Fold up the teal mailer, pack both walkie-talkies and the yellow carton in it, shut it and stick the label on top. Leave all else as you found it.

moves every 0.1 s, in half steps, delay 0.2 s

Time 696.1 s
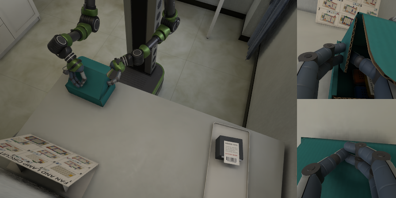C561 R413750411507591458405519526000t500495645i512505646m488504646e417734516 L450752418451517414413485547000t500506642i512492645m488489646e545737526

hold
Lt500495498i500502499m500506498
Lt500501500i500501500m500501500
Lt500502500i500498500m500499500
Lt500503500i500497500m500497500
Lt500503500i500496500m500496500
Lt500506501i500493500m500494500
Lt500508502i500493501m500494500
Lt500507502m500497500
Lt500505502
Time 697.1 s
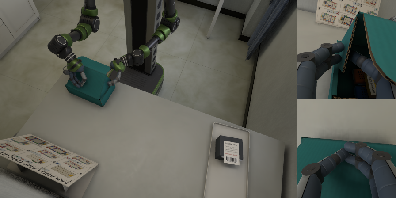C561 R413750411507591458405519526000t500495645i512505646m488504646e417734516 L450753418451518414413485547011t500512643i512486646m488483646e545737526

Lt500503501
Lt500502501i500499500
hold
L511496513
L526492529t500501500
L543488546
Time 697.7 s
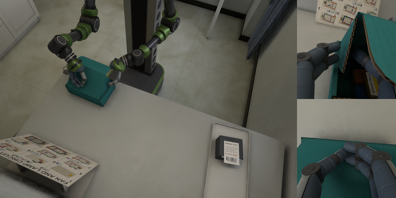C561 R413750411507591458405519526000t500495645i512505646m488504646e417734516 L450752418451518414413485547021t500519645i512481646m488481646e545737526

L552486558
L567476551503498500500t500495500i500504500m500504500
R500502503 L585460530508492499500t500495500
L586434511511494498500t500495500i500504500m500504500
L566408504510500497500t500495500i500504500m500504500
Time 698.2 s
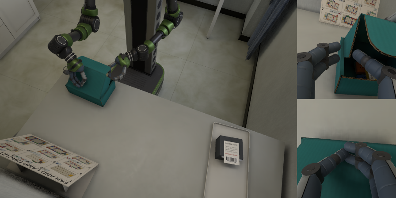C561 R413750411507591458405519526000t500495645i512505646m488504646e417734516 L460749427452519414412484546016t500517645i512484646m488483646e550732538

L533392509506510492500t500495500i500504500m500504500
R500502503 L501390516501518486500t500495500i500504500m500504500
L480404520501522486500t500495500i500505500m500504500
L469426522505522494500t500495500i500505500m500504500
L454452529511528498500t500496500i500505500m500504500
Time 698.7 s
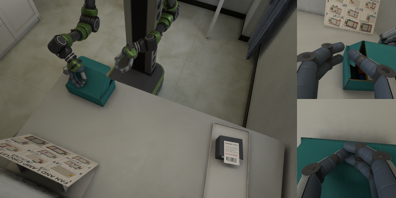C561 R413750411507591458405519526000t500495645i512505646m488503646e417734516 L466731428448525418414487550003t500509645i512489646m488489646e545731543

L432472539521536498500t500497500i500505500m500504500
L412488549522546487500m500504500
L401502554520550470500t500497499i500502499m500501499
L397512559514548458500t500492497i500505498m500505498
L395516559509544450500t500488494i500509496m500508496
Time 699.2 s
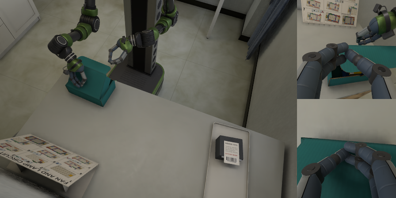C561 R413750411507591458405519526000t500495645i512505646m488503646e417734516 L453725436433537436428486568000t500505646i512495647m488494646e542736531

L407522549506534455500t500489494i500509496
L429530530504522468500t500497498i500503498m500502499
L452540512t500499500i500501499m500500501
L467544501t500499500
L478546496499502502500m500501500
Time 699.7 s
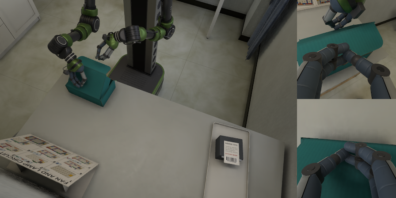C561 R413750411507591458405519526000t500495645i512505646m488503646e417734516 L437731444433557452442500581000t500503644i512495646m488495646e535741512

R502502504 L488546496496502505500t500499499
L494548498494500508500
R501504506 L498548499493500510500
R502504507 L500548497492500511500
L499546494492500511500
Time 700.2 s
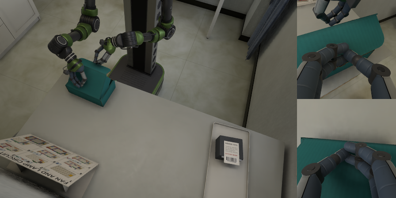C561 R413750411507591458405519526000t500495645i512505646m488503646e417734516 L434740443431554452442500582000t500504645i512495646m488495646e538741514

R502502507 L497546490491500513500
R502502507 L494544488491500513500
R501502508 L493544485489500515500
R503502510m500499499 L492544484489500515500
R505504511 L493542485491500513500
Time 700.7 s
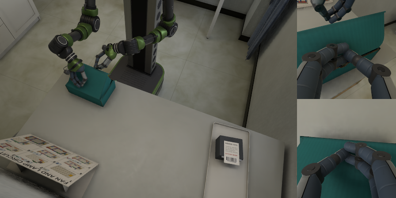C561 R414751412507591458405519526000t500495645i512505646m488503646e417734517 L433748441427546449443500582000t500504645i512495646m488495646e541740518

R505508514 L496542492492500511500
R505510514 L500534497i500501500
R505508511 L500524500
hold
hold
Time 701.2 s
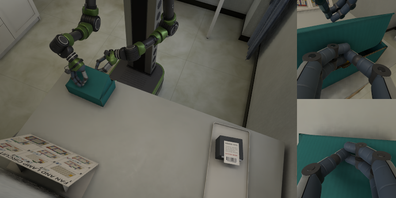C561 R414752414507590458405519526000t500495645i512505646m488503646e418735519 L432755440424538447443500582000t500504645i512497645m488495646e542739519

Lt500497499
hold
Lt500498499i500499501
R502504507
R506506509
R508512513 L514494515
R510518517 L544484542
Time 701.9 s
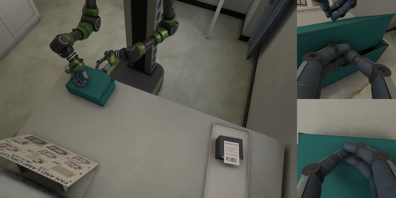C561 R414752414507590458405519526000t500495645i512505646m488503646e418735519 L432756440424537447443500582000t500505645i512498645m488495646e542739520

R510526520 L571462559t500498499
R510528520 L587430557i500499500
R508530516 L578424542
R507530515m500500501 L551442525
R503528510t500501500
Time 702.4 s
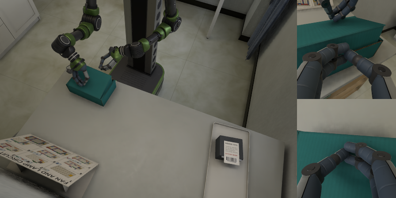C561 R416755416507591458405519526000t500495645i512505646m488503645e419737522 L442750447424538447443500582000t500504644i512496646m488495646e549735531

R502520507
Rt500501499 L503496502i500501500
hold
hold
Rm500501501
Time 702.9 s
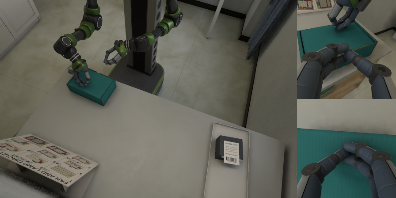C561 R416758417507590458405519526000t500495645i512505646m488502645e420737524 L447745449424538447443500582000t500504644i512495646m488495646e549734534

hold
Lt500498500i500502500
hold
Rt500501499
Rm500502501
Li500501499
hold
Rt500501500
hold
hold
L499500502
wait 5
L502498501
hold
hold
hold
hold
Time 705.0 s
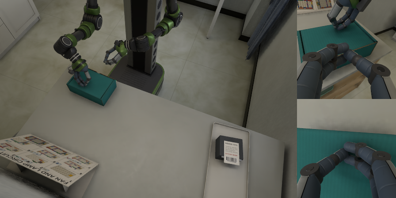C561 R416758417507591458405519526000t500494644i512504646m488502644e420737524 L447745449424538447443500582000t500504645i512495646m488495646e549734534

Rt500500499
hold
hold
Rt500501500m500503502
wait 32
R502472504 L528488461493486492500t500499500i500501500m500500499
R498442509501500498500 L557478423486472482500t500506500i500494500m500494500
R474430528500498493500m500502501 L583466387481460476500t500516501i500486501m500486501
R447440555499496484500 L592462374478456472500t500517500i500485500m500484501
R425456579498494479500 L596462369480452470500t500514500i500487500
R415466592498492476500 L599464369481452469500
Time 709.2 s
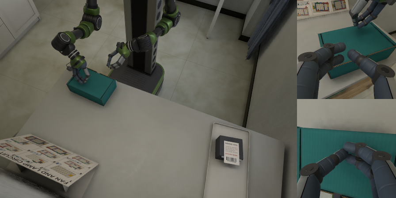C561 R414750421510590459406522525000t500494644i512504646m488504646e418737523 L457741435438540433431513571016t500517646i512485647m488484647e544735534

R413470595498492476500 L608470373484450468500m500497500
R412472597495492476500t500501500 L616478379488450466500
R412472597491498476500m500499500 L629488389493448462500
R413472595485500477500 L638496400498448459500
R422474589476494485500t500501500 L645504408502446457500
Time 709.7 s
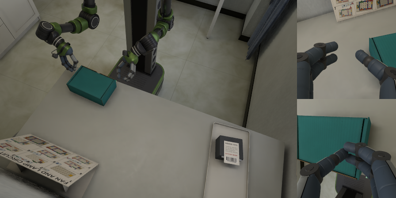C561 R397744438526586457409537520000t500494644i512504646m488504646e412738530 L477736410470542414418535545030t500524645i512477646m488477647e535739526

R433478578470486498500 L645508413507446453500
R455484554472486504500t500502500 L644510415513444452500
R476492529 L641510415518444449500
L637510417522442449500
L631510420525442449500
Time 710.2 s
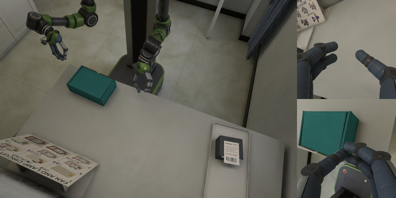C561 R385740451533577445411544508000t500495645i512505646m488504646e410739536 L505738393514548414421558519030t500524645i512477646m488477647e529741512

Rm500498499 L628508423527440453500
L626508423526438455500
L627508422523436455500
L632510418520434455500
L637512414518436459500
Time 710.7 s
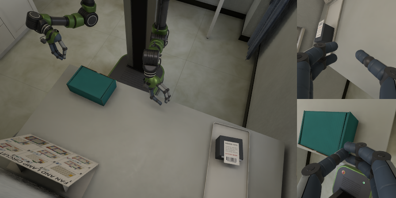C561 R385740452533577445410543507000t500495645i512505646m488504646e410739537 L531740378560549437439579503030t500524645i512477646m488477647e524741487

L644512412516438462500
L645514410513444465500
Rt500502500m500498500 L647516412511448468500
L642530418511458471500
Rt500502499 L633548427513466472500
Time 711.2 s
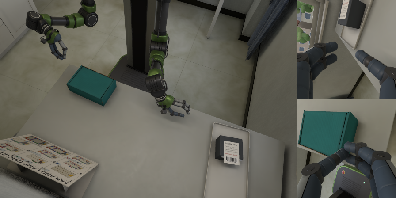C561 R385740451533577445410543508000t500495645i512505646m488504646e410739537 L559743361589535472462592491030t500524645i512477646m488477647e523732461

L611578447521478471500
Ri500499500 L584598467526486472500
L551584485523494479500
L525554496
hold
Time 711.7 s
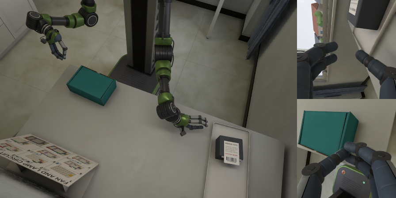C561 R385740451532577445410543508000t500495645i512505646m488504647e411739537 L580756351598519492481598498030t500524645i512477646m488477647e528720443

L500508503503502500500
hold
hold
hold
hold
B502507497
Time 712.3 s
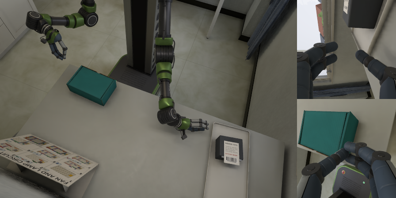C561 R385740451533577445410543508000t500495645i512505646m488504647e411739537 L581759351598517491483598501030t500524645i512477646m488477647e528719441

B507520492
B513535485
B517547480
B520555477
B521556477
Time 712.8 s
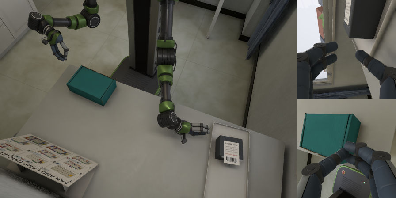C561 R390740446531577443411544511000t500495645i512505646m488504647e419739530 L582758339598517488483599502030t500524645i512477646m488477647e533719430

B519552479
B516543482
B511531486
B506515493
hold
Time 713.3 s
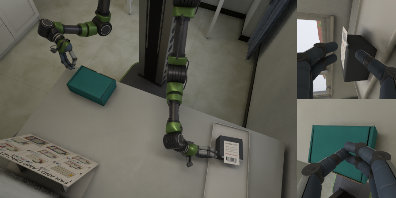C561 R402740432526577442412543518000t500495645i512505646m488504647e436739515 L586760311597518481483598504030t500524645i512477646m488477647e542719408

hold
hold
hold
hold
hold
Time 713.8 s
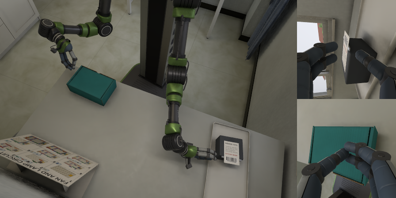C561 R401740434526577441412544517000t500495645i512505646m488504647e436739515 L585759312597517481483599503030t500524645i512477646m488477647e542719407

hold
hold
hold
hold
hold
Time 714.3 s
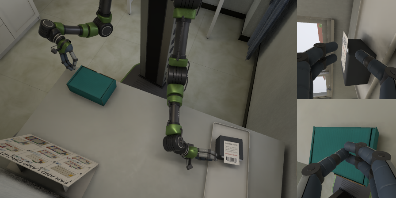C561 R402740433526577441412543517000t500495645i512505646m488504647e436739515 L585759312597517481483598503030t500524645i512477646m488477647e543719407

hold
hold
hold
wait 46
L520502500
L537506497
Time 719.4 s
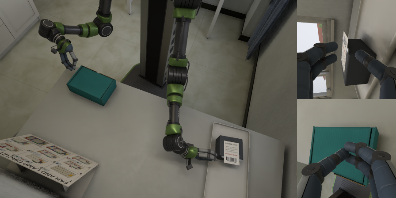C561 R402740433526577442412543517000t500495645i512505646m488504647e436739515 L585759312597517481483598503030t500524645i512477646m488477647e543719407

L552508493
L555508493
L553508492
L552508493
L550506492
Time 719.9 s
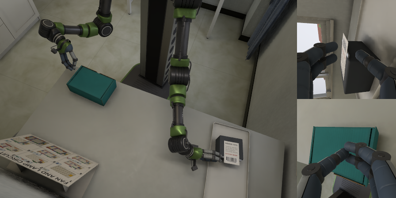C561 R402740433526577442412543517000t500495645i512505646m488504647e436739515 L593761310597517481483598503030t500524645i512477646m488477647e546718406

L548506493
L535502496
hold
L509500502
hold
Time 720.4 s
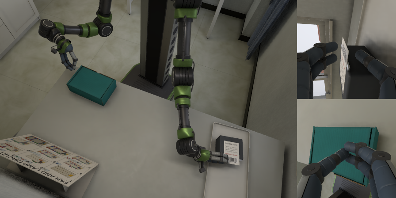C561 R402740433526577442412543517000t500495645i512505646m488504647e436739515 L601762308597517481483598503030t500524645i512477646m488477647e549716403

hold
Lt500496500i500504500m500505500
Lt500495500
Lt500495500i500505500m500505500
Lt500495500i500505500m500506500
Lt500495500i500505500m500506500
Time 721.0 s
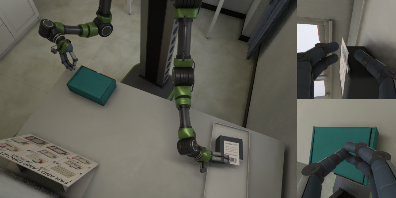C561 R402740433526577442412543517000t500495645i512505646m488504647e436739515 L602762308597517481483598503023t500520645i512480646m488481647e550716403

Lt500495500i500505500m500506500
Lt500495500i500505500m500506500
Lt500495500i500505500m500506500
Lt500495500i500505500m500506500
Lt500495500i500505500m500506500
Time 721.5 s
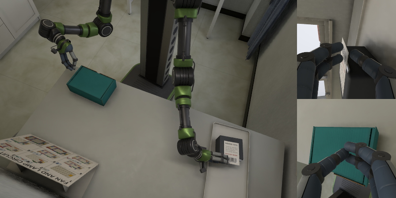C561 R402740433526577442412543517000t500495645i512505646m488504647e436739515 L602762308597517481483598503008t500513646i512488647m488489647e550716403

L500496503t500495500i500505500
L500488503t500498500i500502500m500502499
L500478503t500494497i500503498m500506497
L500466503t500489494i500508496m500511495
L499456502t500487493i500509495m500512494
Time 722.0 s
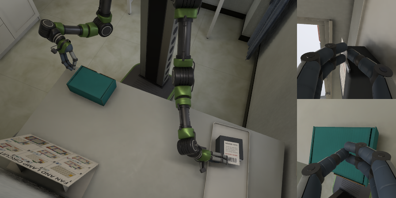C561 R402740433526577442412543517000t500495645i512505646m488504647e436739515 L602762308597517481483598503000t500508646i512493647m488493648e550716404

L497442500t500490495m500509496
L497434500i500507497
L499428502t500495497i500504498m500506497
L499430504t500499500i500501500m500502499
L502446504
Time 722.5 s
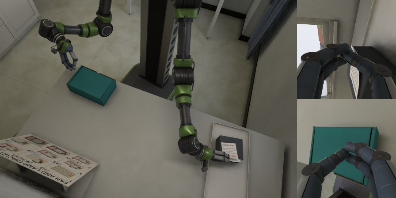C561 R402740433526577442412543517000t500495645i512505646m488504647e436739515 L602753308596518480483598503000t500503643i512496645m488497646e550718405

hold
Lt500497499m500503499
hold
hold
hold
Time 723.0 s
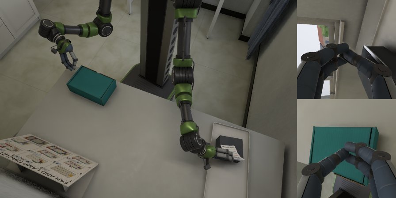C561 R402740433526577442412543517000t500495645i512505646m488504647e436739515 L602745308596518480483598503000t500504644i512495645m488497646e550718405

Li500503499m500505498
hold
L498496503t500496498
Li500504499m500505498
hold
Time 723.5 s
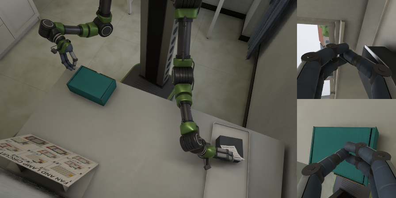C561 R402740433526577442412543517000t500495645i512505646m488504647e436739515 L602745308597517481483598503000t500504644i512495645m488497646e550718405

Lt500495498
Li500504498m500506497
hold
Lt500494497i500505498m500507497
hold
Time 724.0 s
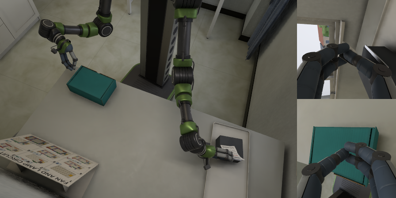C561 R402740433526577442412543517000t500495645i512505646m488504647e436739515 L602745309597517481483598503000t500504644i512496645m488497646e550718405

hold
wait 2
L500498503m500507497
Lt500493497
Li500505498m500508497
Lm500508496
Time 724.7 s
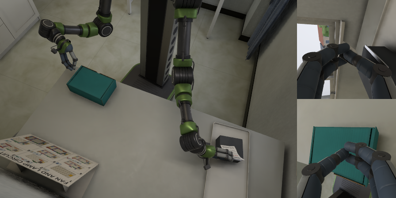C561 R402740433526577442412543517000t500495645i512505646m488504647e436739515 L602745309597517481483598503000t500504644i512497645m488497646e550718405

Lt500492496i500506497
Lm500509496
Lt500491495m500508496
Lt500490495i500506497
Li500507497
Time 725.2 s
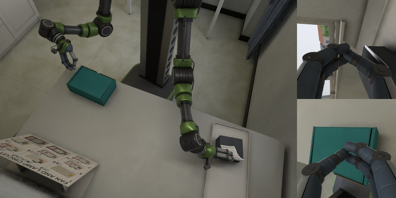C561 R402740433526577442412543517000t500495645i512505646m488504647e436739515 L602745309597517481483598503000t500503644i512497645m488498646e550718405

Lm500509495
hold
Lt500490495
hold
Li500508496m500510495
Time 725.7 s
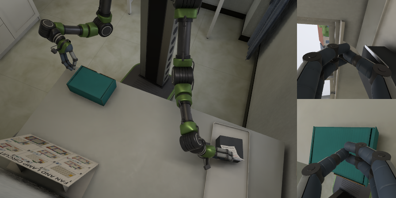C561 R402740433526577442412543517000t500495645i512505646m488504647e436739515 L602745309597517481483598503000t500503643i512497645m488498646e550718405

Lt500489494
hold
hold
hold
hold
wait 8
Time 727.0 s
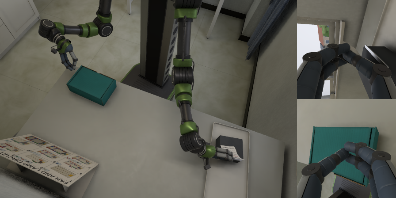C561 R402740433526577442412543517000t500495645i512505646m488504647e436739515 L602745309597517481483598503000t500503643i512497645m488498646e550718405

hold
hold
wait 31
L486462509499510502500
L467428518499520502500
L444404529502530501500
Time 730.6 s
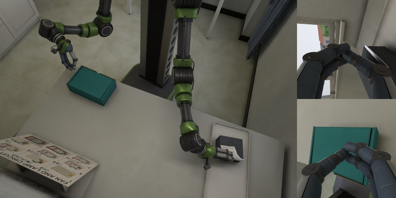C561 R402740433526577442412543517000t500495645i512505646m488504647e436739515 L602745309597517480483598503000t500503643i512497645m488498646e549718406

L423402540507536498500
L398424552514542498500
L377448559520548497500
L364472567521554498500
L360486569522558497500
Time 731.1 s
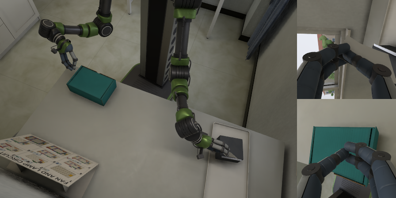C561 R402740433526577442412543517000t500495645i512505646m488504647e436739515 L589729314590519461484598511000t500503643i512497645m488498646e545727418

L362494570520562497500
L364498567517562497500
L368500565516564499500
L372500563516564499500
L376500561513566499500
